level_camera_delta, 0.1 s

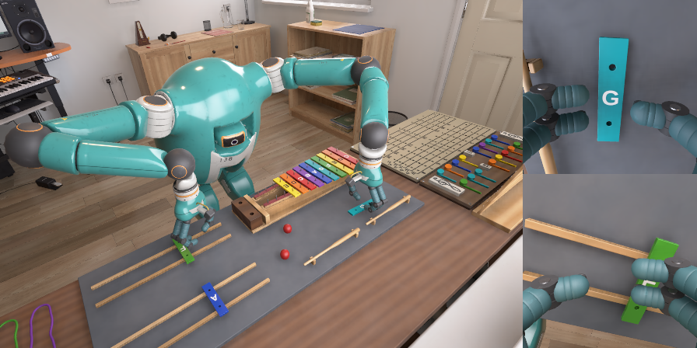R -214 605 594, 0 100 0, -58 0 -81, 31, tips 0 -24 130, 12 24 131, -12 24 131. L 265 633 723, -1 100 0, -50 -1 87, 31, tips 0 24 129, 12 -23 130, -12 -24 130. Base. Camera 662, -4 57 82, 100 7 0

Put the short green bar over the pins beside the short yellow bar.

R471507494500524501501t500500500i500500500m500500500 L500500500500500500501t500500500i500500500m500500500 B500500500
